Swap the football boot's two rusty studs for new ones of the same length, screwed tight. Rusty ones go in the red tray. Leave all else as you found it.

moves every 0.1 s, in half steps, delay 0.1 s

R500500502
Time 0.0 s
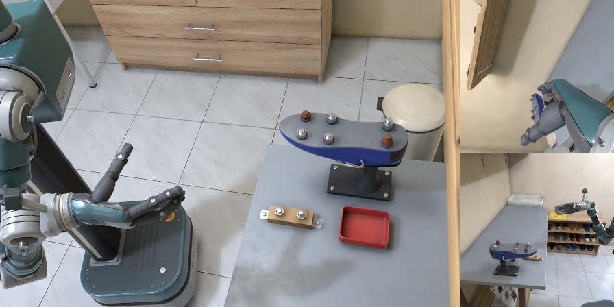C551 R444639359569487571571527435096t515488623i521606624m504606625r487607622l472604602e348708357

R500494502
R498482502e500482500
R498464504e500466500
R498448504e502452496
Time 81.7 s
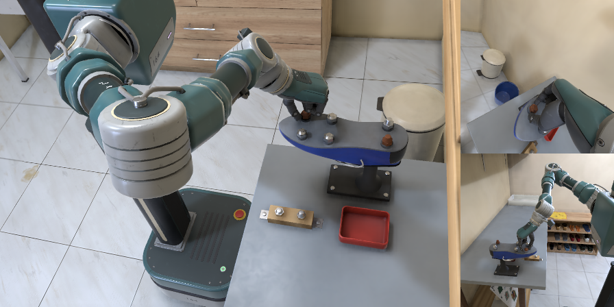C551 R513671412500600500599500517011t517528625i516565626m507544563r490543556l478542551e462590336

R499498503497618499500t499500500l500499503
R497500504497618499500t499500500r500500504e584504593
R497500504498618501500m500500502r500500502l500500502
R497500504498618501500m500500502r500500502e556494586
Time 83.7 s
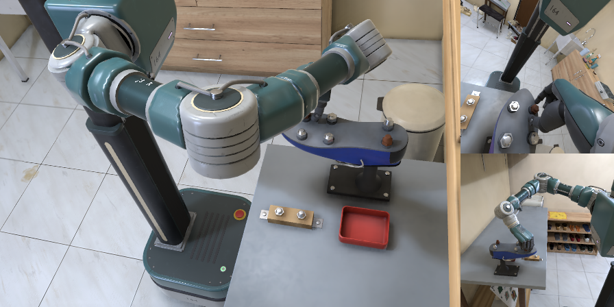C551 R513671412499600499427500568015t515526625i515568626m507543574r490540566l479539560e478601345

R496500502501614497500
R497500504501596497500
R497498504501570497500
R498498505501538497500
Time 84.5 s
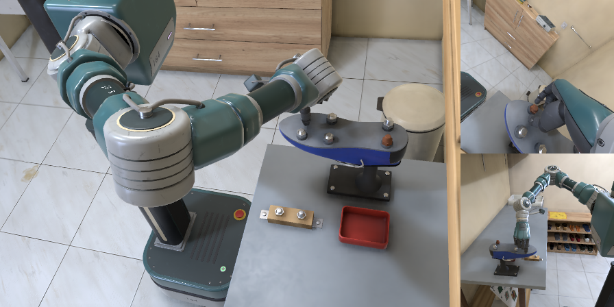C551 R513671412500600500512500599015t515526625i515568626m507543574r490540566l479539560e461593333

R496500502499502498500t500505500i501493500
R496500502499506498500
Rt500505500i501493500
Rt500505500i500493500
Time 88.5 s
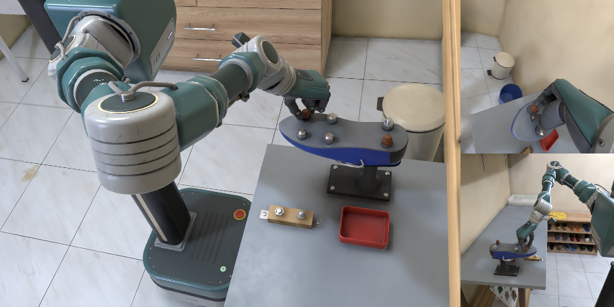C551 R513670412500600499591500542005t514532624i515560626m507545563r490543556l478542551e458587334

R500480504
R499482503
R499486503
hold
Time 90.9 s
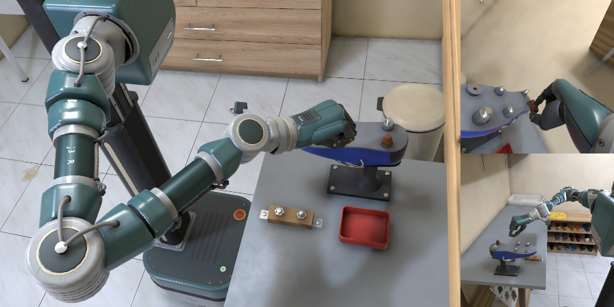C551 R529665387557582507574446541005t515532624i515559626m507545563r490543556l478542551e424628318

R506516485506512494500e472584520
R508516485506512494500e472582524
R508516485506512494500e472582529
R507522480507514496500e474574532
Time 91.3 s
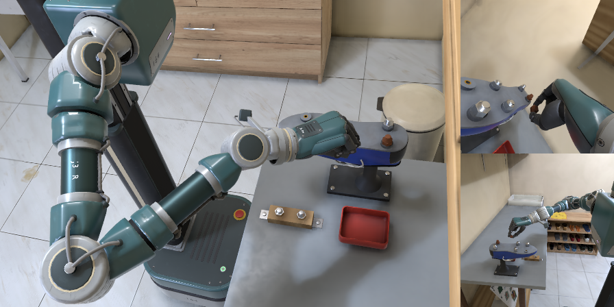C551 R530668384560580505575442532005t515532624i515559626m507545563r490543556l478542551e419645322

R513546466510516506500e482554526
R519572451515520519500
R524590448520522537500
R522594456523520551500
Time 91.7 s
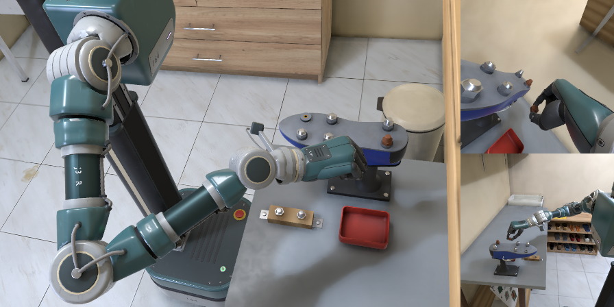C551 R533679376554584506582446518005t515532624i516559626m507545563r490543556l478542551e415656327

R519584464523516556500e550478491
R514574475523512551500e552480495
R508562482521510543500e544490501
R505554488516506534500
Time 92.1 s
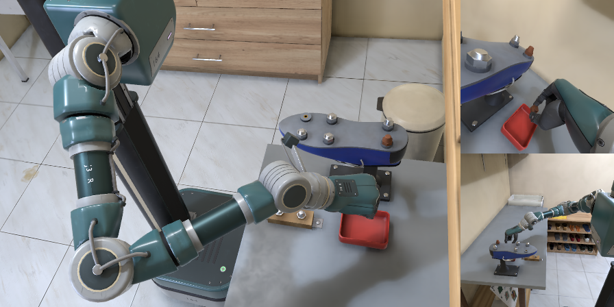C551 R536697369523596517597477502005t515532624i515559626m507545563r490543556l478542551e424654326

R503538494512504526500
R501528497507502517500
R500514500
R498506501501500502500
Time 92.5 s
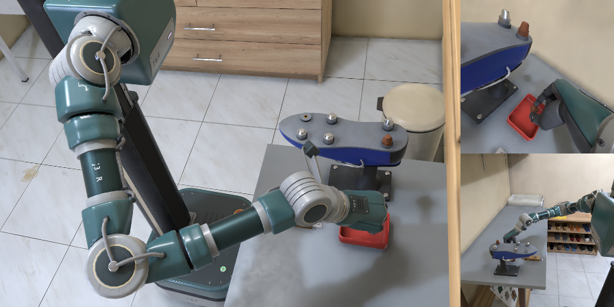C551 R536704367507597524600493498005t515532624i515559626m507545563r490543556l478542551e430654327

hold
hold
R499498503t503515495
hold
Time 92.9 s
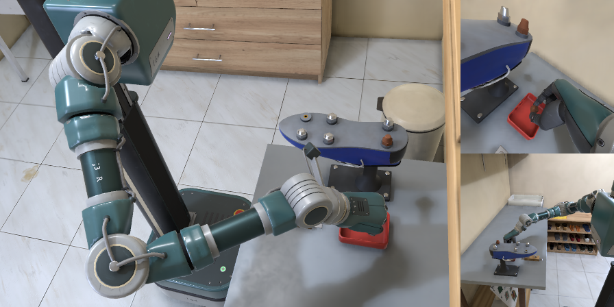C551 R536705367507597525600493498005t515532624i515559626m507545563r490543556l478542551e430655327

hold
R501498502
hold
hold
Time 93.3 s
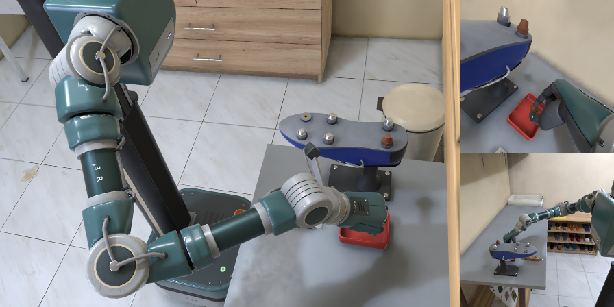C551 R536705367507597525600493498005t516532624i515560626m507545563r490543556l478542551e430655328

hold
R504512503
R507526501
R507542501501500502500
R505544502t501514495
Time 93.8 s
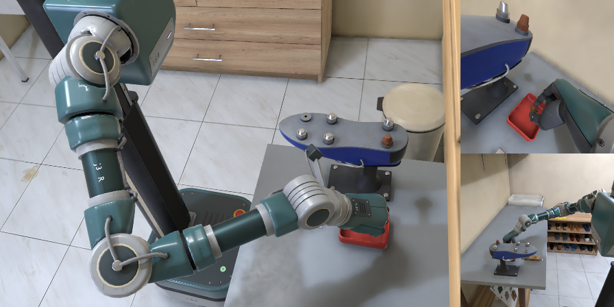C551 R537707367507597525600493498005t516532624i515560626m507545563r490543556l478542551e431656328

R502540504
R498530501
R498516501
R499506503
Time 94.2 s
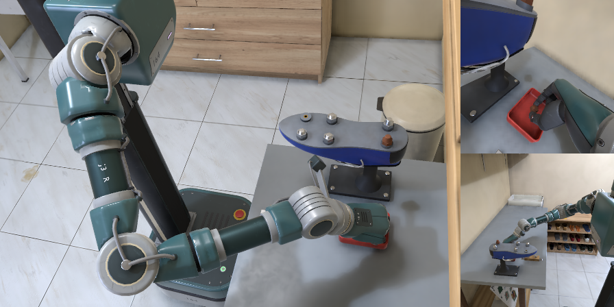C551 R538715367506597525600494498005t516532624i515560626m507545563r490543556l478542551e432659330

hold
hold
hold
Rt500507498i501492497
Rt500501500i500499500
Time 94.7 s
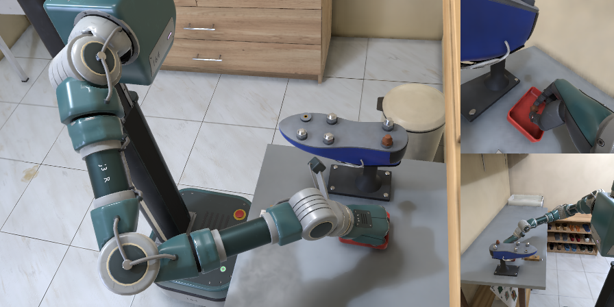C551 R538716367507597525600494498005t516532624i515560626m507545563r490543556l478542551e432659330

Rt500499500i500501500
R498496501500502500500t500499500i500502500
R498482501500500500500t500498500i500502500
R496464502499498498500t500498500i499503500
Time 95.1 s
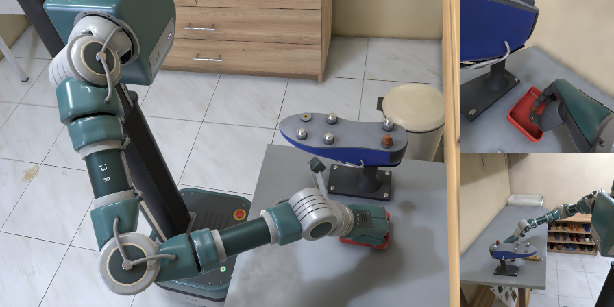C551 R538716367507597525600494498008t516530624i515561626m507545563r490543556l478542551e432659330

R491450505491498491500t500494500i499507499m500500503r500499502l500499503
R482446510483498482500t500495500m500499504r500498506
R463452515476498468500t500498500i500504499m499499508l501498506
R442460520471494459500r500499503l500499504
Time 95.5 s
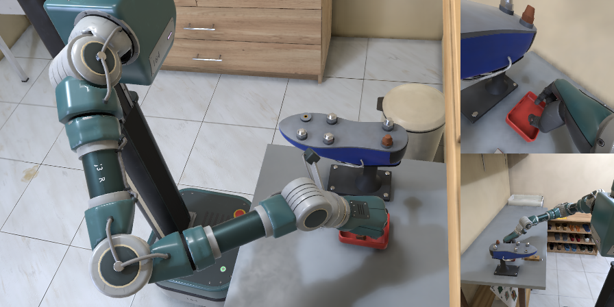C551 R537708367512597520599488499015t516525624i515567625m507544565r490541558l478541553e429656328

R418470529476492463500r500500502l500500503
R402478533482490476500i500499500m500501503r500500502l500500502e403488493
R395492534487488498500t499500500m500500502
R397504533491486516500m500500502r500500502
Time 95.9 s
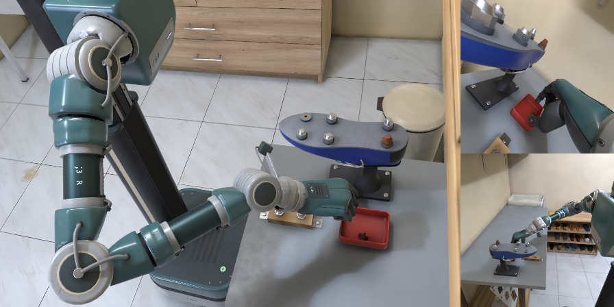C551 R523701371534594505594466508015t516526624i515569625m506543571r490541563l478540557e412655326

R409508529492484532500m500500502r500500502l500500501
R417514527493484538500r500500502
R430512522494488535500
R441510521496492530500l501499501
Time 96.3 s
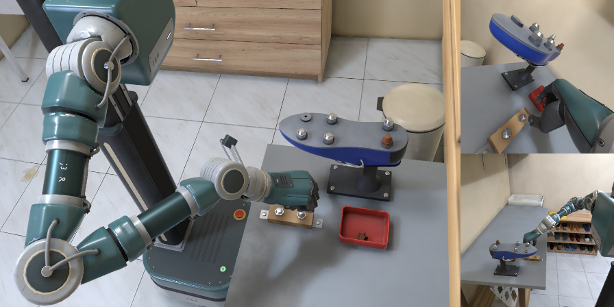C551 R504702377518598502597482519015t515526624i515568625m506543574r490541565l478540559e406645323

R456506515496494522500
R470504512498496517500
R483502507499498510500
hold
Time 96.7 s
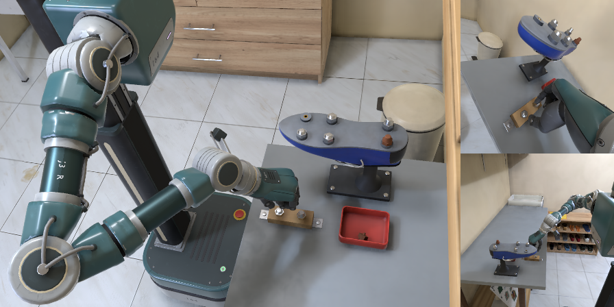C551 R494704380502600500597498523015t515526624i515568625m506543574r490541566l479539560e406643322

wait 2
Rt500499501i500501501
Rt500491502i499511502
Rt500478502i499524501
Rt500468499i500532498
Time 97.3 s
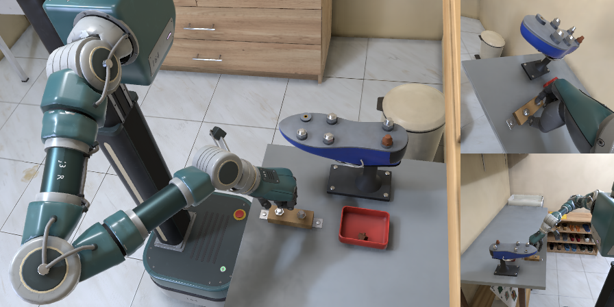C551 R493704380500600500597500524023t515521626i515574627m506543574r490541566l479539560e407643322

Rt501471497i501527497
hold
R499500503t500492498
hold
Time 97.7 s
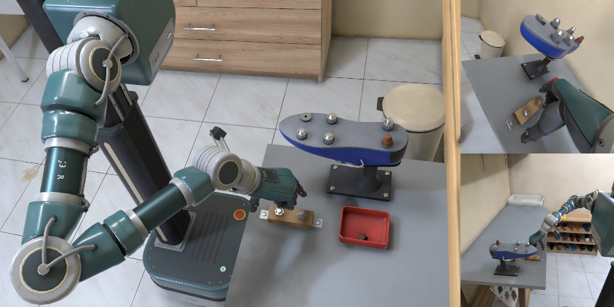C551 R493704380500600500597500524069t515490624i515605624m506544574r490541566l479539560e407643322

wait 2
R499500503501498502500t500505501i500495501
R501500502t500510501i500489501
R503500501501498502500t500511501i500488501
R501502502501498502500t500511499i500492499
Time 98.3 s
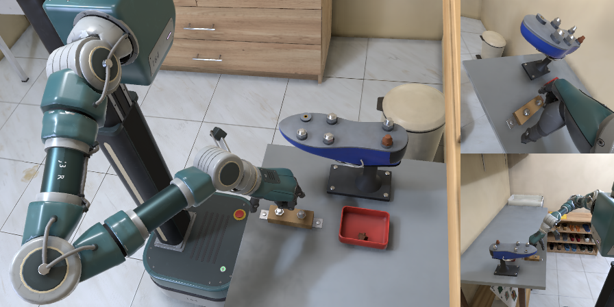C551 R494704380499600500597501524063t515493624i515599626m506544574r490541566l479539560e407643322

R501502502502496504500t500511494i500491491
R501502502502496504500t500512487i500489484
R501502502502496504500t501512484i501489484
R501504502502496504500t501510487i501490489
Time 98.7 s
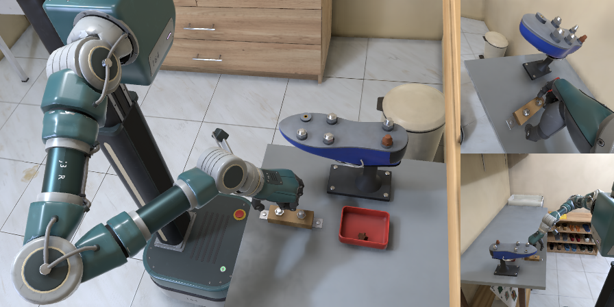C551 R494704380497600502596502527040t515508619i515583618m506544574r490541566l479539560e408643322

R501504502502496504500t501512493i501489496
R500506500502496504500t499501500i499500501
R498508501498498501500t500505499i500497499m500500498r500500498l500500499
R499510503i500497500m500500501r500500501l500500501
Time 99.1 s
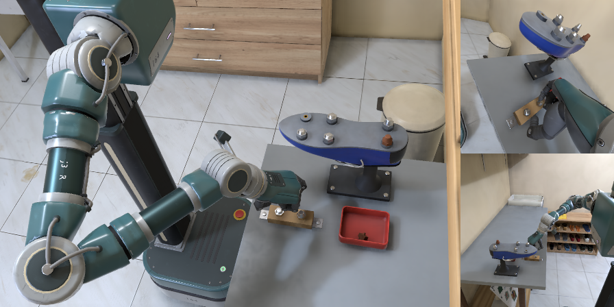C551 R494705380495600503596504529022t516521607i517572608m506544574r490541566l479539560e408643322

R496508505498504496500i501495499m500500501r500500501l500500501
R496506505498506496500m500500501r500500501l500500501
R496506505498504496500
R497506504498504496500t501503499i501496498m500500498r500500498l500500498
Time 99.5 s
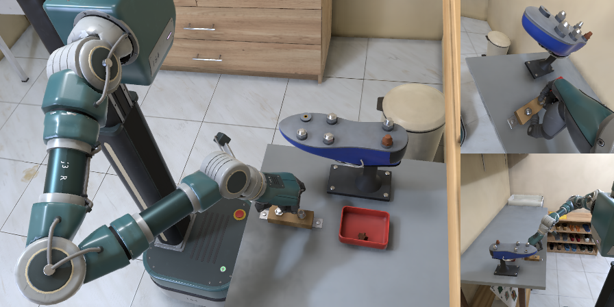C551 R494707380496600502596503527018t516523606i517569608m506544574r490540566l479539560e408644322

R496506502498504496500t501500501i500499500m499500500r500499500l500500499
R497504504t500502500i500497499m500500499r500500499
R499506503499502498500t500500501i499502501m500500501r500500501
R499506503499502498500
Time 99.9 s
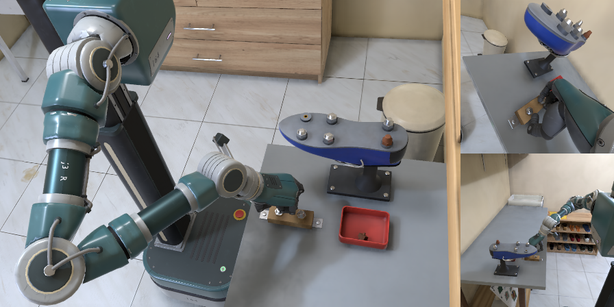C551 R494708380498600501597502525016t517524606i517567607m506543574r490540566l478539559e407645322

R496504502499502498500
R497504504499502498500
hold
R499502503
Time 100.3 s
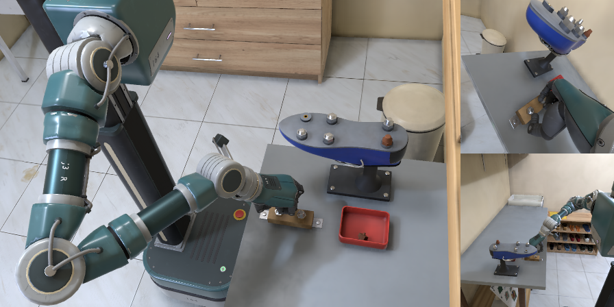C551 R493710380499600500597501524016t517525607i517569608m506544574r490540566l478539559e407646323

hold
hold
R497510499499498498500
R498520496
R499530498499498498500
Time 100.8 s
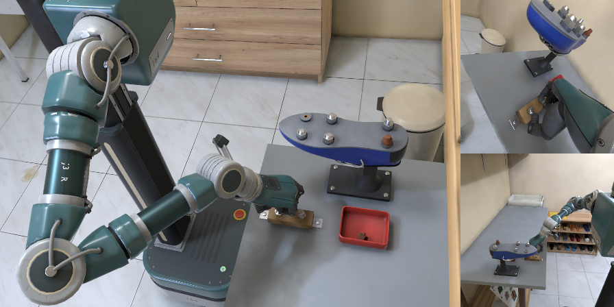C551 R493710380500600500597500524016t517525607i517569608m506544574r490540566l478539559e407646323

R499532503
R499530503
R498522501
R498512501
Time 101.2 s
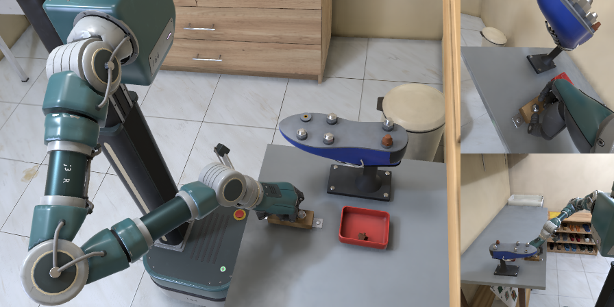C551 R493717379500600500597500525016t517525607i517569608m506544574r490540566l478539559e406648324

hold
hold
R500498504t500503500i500497500
R500496504t501505500i501495500
hold
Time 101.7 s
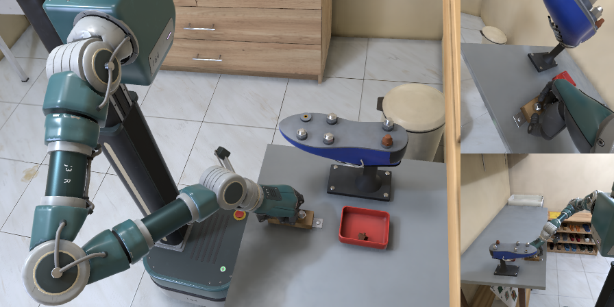C551 R493718379500600500597500525016t517525607i517568608m506544574r490540566l478539559e406649324

Rt500503500i500495500
Ri500495500
Rt500501500i501495500
Rt500502500i501495500
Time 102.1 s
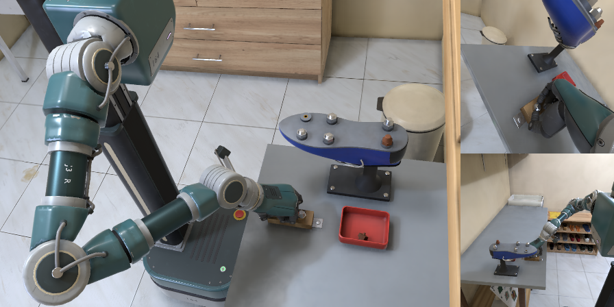C551 R494718379500600500597500525008t517530607i518563608m506543574r490540566l478539559e406649324

R499500503500502500500t500499499i500499499
R499496503t500502498i500498498m500500499r500500499
R497494504t500504497i500496497m500500497r500500497l501500498
R498490501t501506498i501495498
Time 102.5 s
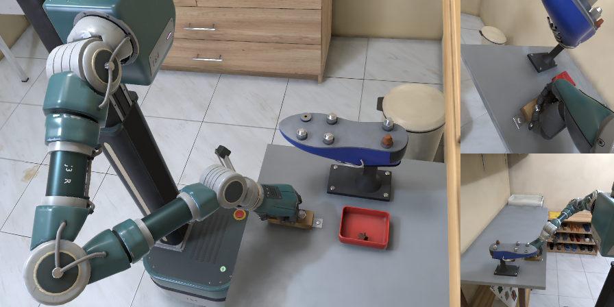C551 R494718380500600500597500524007t517530606i518560607m506543574r490540566l478539559e406649324

R498488501m500500497r500500497l501501497
R499484503t500505498i501493497m500500497r500500497
R499480503m500500497l501500498
R499478503m500500497r500500497l500500498
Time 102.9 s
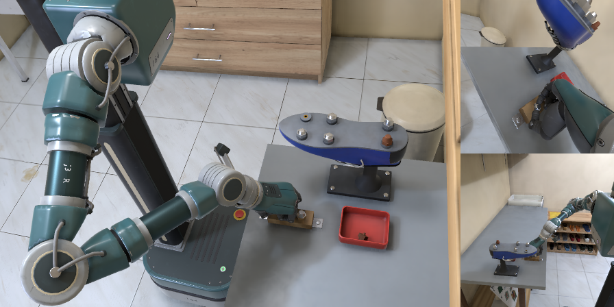C551 R493716380500600500597500524005t518532606i518561608m506544570r490540562l479540556e406648324

R499480503
R499488503t500505497i501492497m500500497r500500497l500500498
hold
Rm500500497r500501498l500501498
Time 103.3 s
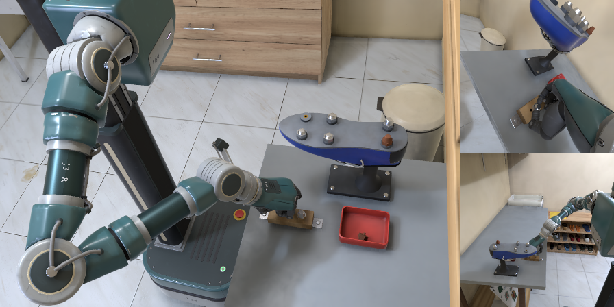C551 R494712380500600500597500524005t518532606i518560608m506544567r491540559l479540554e406646323

hold
hold
R498480501501496502500m500501498r499501499l500501499
R500460500504492503500
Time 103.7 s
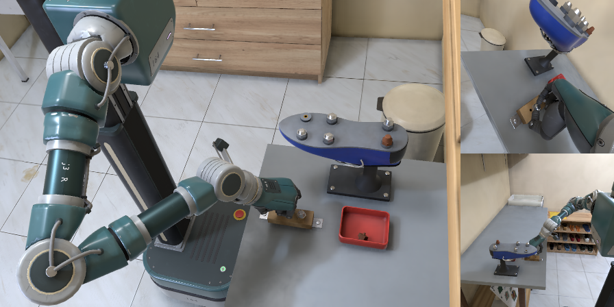C551 R493712380500600500597500524005t518532607i518560608m506544564r491541558l479541552e406646323

R504436498506486506500
R505422497509484509500r500501499
R505400497509482509500
R504388500508482507500
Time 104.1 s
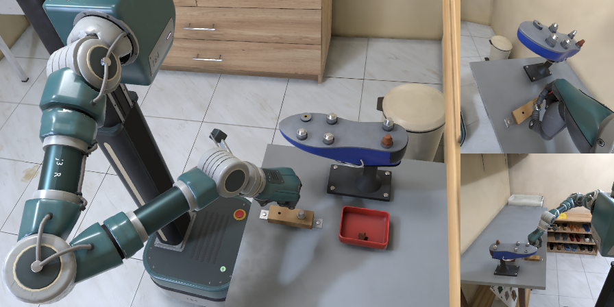C551 R494699379496600505594503533006t518532607i518560608m506545563r490542557l478541551e407639321

R505380504506486506500
R506380511503490505500
R512384523499492503500
R521394539496490502500
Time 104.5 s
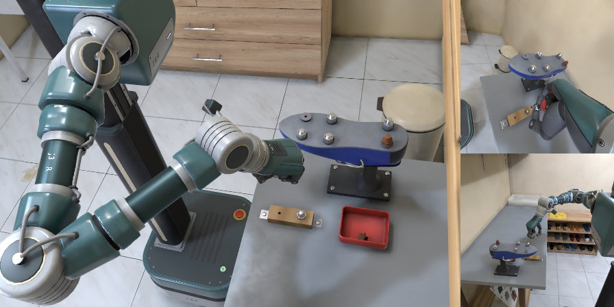C551 R495675379492599507591504542006t518532607i518560608m506545562r490542556l478541551e409632319

R535422565496488500500
R546454589496488500500
R552490604495494496500
R550510605494500494500
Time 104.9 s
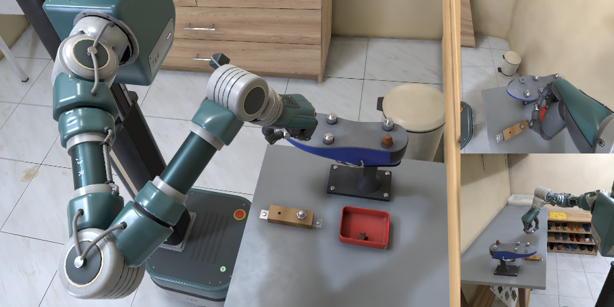C551 R503662393492600504587506549006t518532607i518560608m506545562r490542556l478541551e430640321

R540526592495504491500
R531530574494504489500
R519532551497504490500
R512526535500502491500
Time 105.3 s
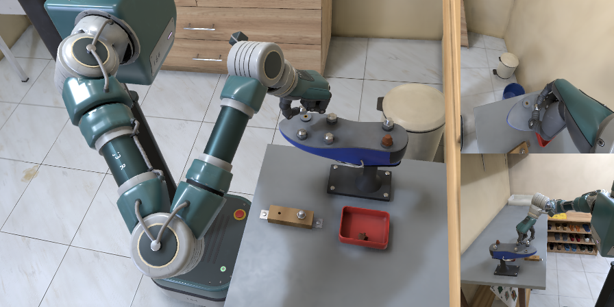C551 R512667409497600500588503547006t518532607i518560608m506545562r490542556l478541551e451648331

R505516518
hold
R497500504499500498500
hold
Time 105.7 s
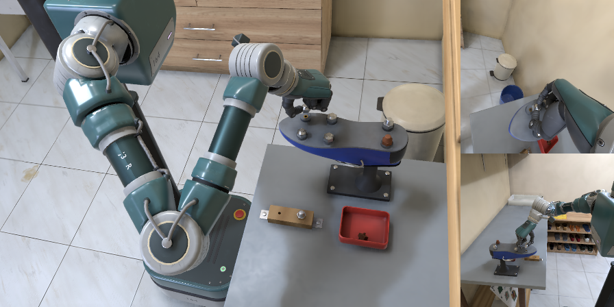C551 R513669412500600500589500546006t518532607i518560608m506545562r490542556l478541551e453651334

hold
R497504504504500498500
R496510505508500498500
R496516505508500498500t499505498i502492495r500501499
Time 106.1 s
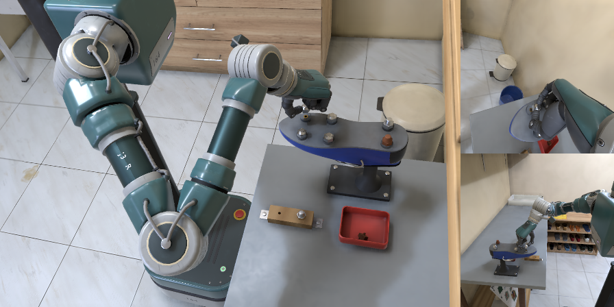C551 R513670412501600501589498546006t518532607i518560608m506545562r490542556l478541551e452652334

R497516504
R499512503
R499506503
hold
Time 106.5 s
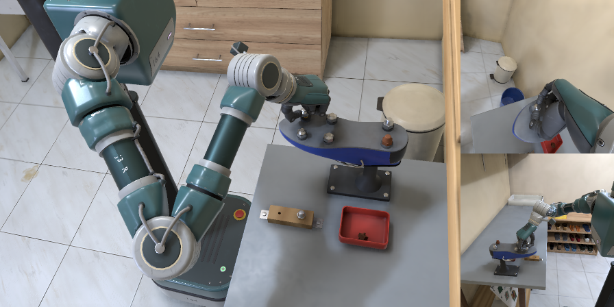C551 R513673413502600504589497546006t517532607i519560608m506545562r490543556l478541551e449654333

hold
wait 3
R501500502
R501502502
R501504502
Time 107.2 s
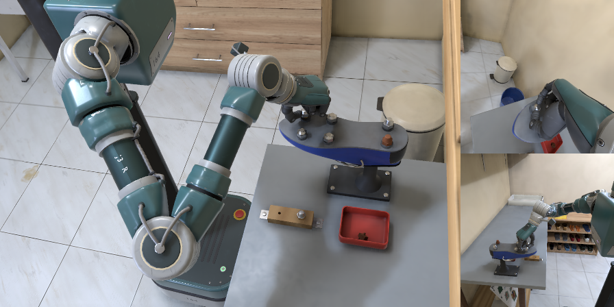C551 R513673412502600504589497546006t517532607i519560608m506545562r490543556l478541551e449654333

R501506502
R501506502
R499506503
hold
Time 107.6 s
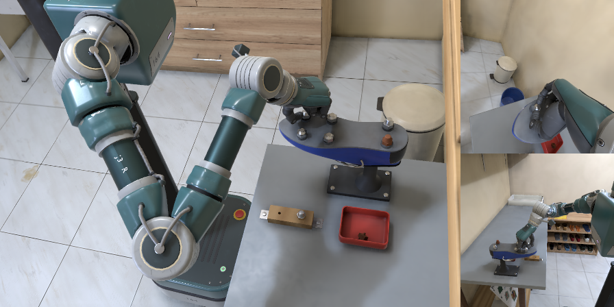C551 R513674412502600504589496546006t517532607i519560608m506545562r490543556l478541551e449654333

hold
R499504503499524503500
R498504501499548503500
R498502501497568504500
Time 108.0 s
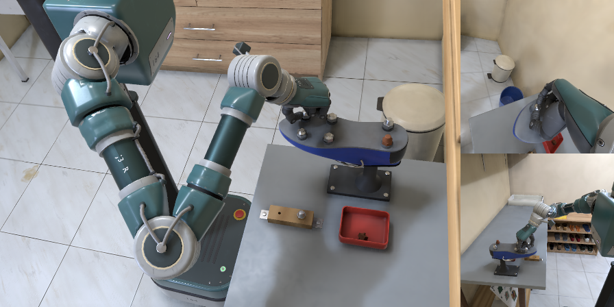C551 R513674412501600504593497537006t517532607i519560608m506545562r490543556l478541551e449654334

R496502502497578504500
R496502502497594504500e576494548
R495500503496602502500e596456548
R496500505495592503500e602406533
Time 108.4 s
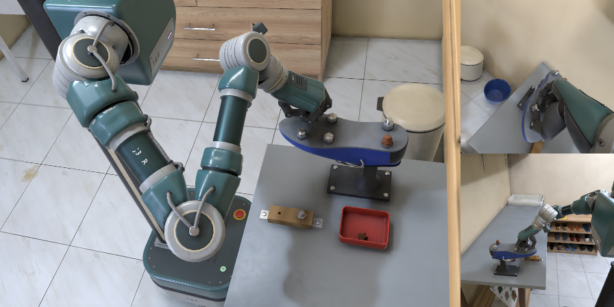C551 R513674412500600503598500482006t517532607i519560608m506545562r490543556l478541551e460657341

R496500505496576502500t502505498e593366520
R495500503498566501500e578348517
R495500503498572501500e571352539
R497500504498588501500e565368558
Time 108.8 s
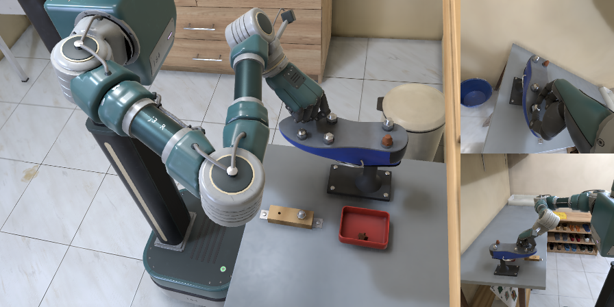C551 R512674412500600501576500435006t518532607i519560608m506545562r490543556l478541551e478634346

R497500504498602501500
R498500505500610500500
R498500505500612500500e531412565
R498500505500612500500e520398562
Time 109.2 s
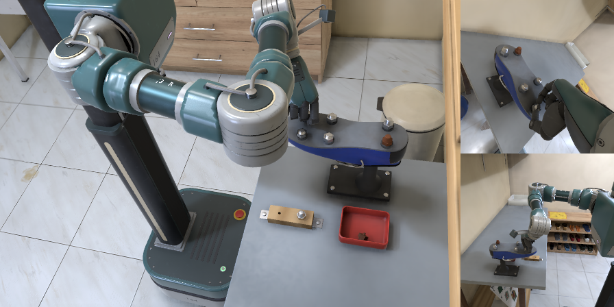C551 R512674412500600500517500401006t518532607i519560608m506545562r490543556l478541551e489613358

R498500505500614500500e510404556
R500498504500614500500e504450532
R500498504500614500500
R502500504503614501500
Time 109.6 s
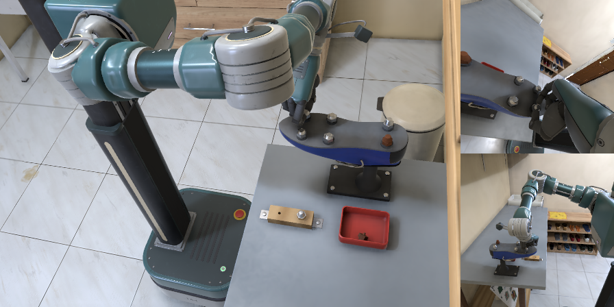C551 R512674413501600499443500418006t518532607i519560608m506545562r490543556l478541551e492597368

R502500504502614499500
R502500504502614499500e485518460
R502500504500612500500
R503500501502614499500
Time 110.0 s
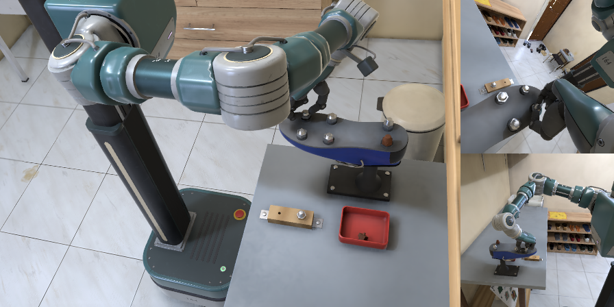C551 R512674413500600499402500481006t518532607i519560608m506545562r490543556l478541551e490600363

R503500501502614499500
R503500501502614499500
R502500499502614499500
R502500499502614499500
